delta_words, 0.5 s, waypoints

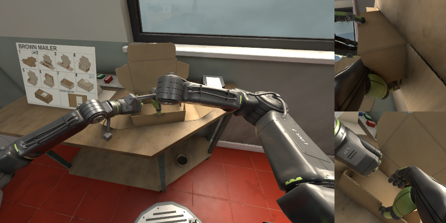R -45 347 383, -3 99 17, -28 -17 94, 63, tips 15 9 124, 21 86 126, 4 86 125, -12 87 122, -27 88 109. L -158 395 449, -10 56 82, -99 1 -13, 0, tips 16 -38 124, 21 -50 125, 5 -50 124, -13 -51 122, -27 -51 109. Base. Head -5 44. Camera 423, 0 69 72, 100 0 0

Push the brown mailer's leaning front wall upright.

R right 10 up 39 near 4 tipaway 1 ccw 5 tipright 1 close 3t499501500i500498500m500498500r500498499l500498500 L right 2 down 5 near 2 tipaway 2 open 1t503464480i497527485m500507496r501501500l500500500 B500501500
